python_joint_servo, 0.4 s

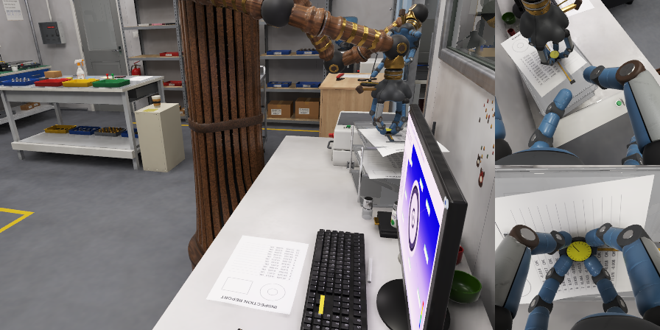R joints -20 76 -102 47 88 -72 -30, 659 297 247, 0 0 -100, -15 99 0, 32, tips 0 -24 178, 28 0 178, 0 28 179, -25 1 178. L joints 94 34 -54 109 95 -111 73, 501 464 464, 29 -77 -57, -53 -63 57, 30, tips 0 25 179, 146 0 158, 0 -25 179, -146 0 158. Torso joints 580. Camera 1576 -742 642, -83 42 -37, 47 88 -4
right.servo_j([-0.344, 1.331, -1.781, 0.821, 1.536, -1.252, -0.529])
right.gripper.move(0.032)
right.move_thumb(0.000, -0.024, 0.178)
right.move_index(0.028, 0.000, 0.178)
right.move_middle(0.000, 0.028, 0.179)
right.move_ring(-0.025, 0.001, 0.178)
left.servo_j([1.641, 0.591, -0.950, 1.905, 1.661, -1.938, 1.273])
left.gripper.move(0.030)
left.move_thumb(0.000, 0.025, 0.179)
left.move_index(0.146, 0.000, 0.158)
left.move_middle(0.000, -0.025, 0.179)
left.move_ring(-0.146, 0.000, 0.158)
torso.move(0.580)

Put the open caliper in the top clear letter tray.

right.servo_j([-0.356, 1.315, -1.777, 0.791, 1.530, -1.243, -0.544])
right.gripper.move(0.018)
right.move_thumb(0.001, 0.003, 0.162)
right.move_index(-0.011, 0.001, 0.152)
right.move_middle(0.001, -0.013, 0.152)
right.move_ring(0.009, 0.001, 0.157)
left.servo_j([1.640, 0.591, -0.950, 1.903, 1.660, -1.938, 1.272])
left.move_index(0.147, 0.000, 0.157)
left.move_middle(0.000, -0.025, 0.178)
left.move_ring(-0.147, 0.000, 0.157)
